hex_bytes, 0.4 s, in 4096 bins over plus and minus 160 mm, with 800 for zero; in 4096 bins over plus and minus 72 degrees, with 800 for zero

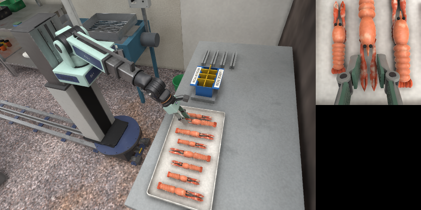R 25 756 588, 53 83 -18, -31 -1 -95, 25. Base. Camera 799, -11 73 67, 99 15 0

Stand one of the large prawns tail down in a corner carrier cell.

ABF5B45487D9844535C54800800800
